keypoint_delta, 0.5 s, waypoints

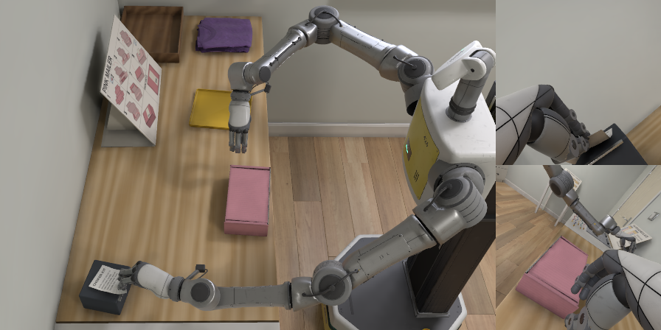R 21 1387 1268, -1 99 -14, -9 -14 -99, 30, tips 15 27 135, 25 74 135, 6 74 135, -11 74 132. L -288 1396 770, -72 67 19, 65 74 -17, 0, tips 17 -42 134, 25 -53 135, 6 -56 134, -11 -49 130. Base. Camera 2292, 2 76 65, 100 -3 0

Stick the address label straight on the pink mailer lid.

R500500501499500495500501504t500500499i500500500m500500500r500500500 L492441503499500499499500499t500485494i498507497m500504498r500501500 B500500500
